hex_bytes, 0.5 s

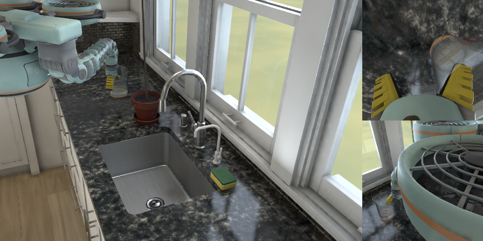R -343 740 1727, 1 99 10, 17 -10 98, 86. Camera 1074, 2 48 88, 100 -4 0

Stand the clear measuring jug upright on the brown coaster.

808805606800800800031
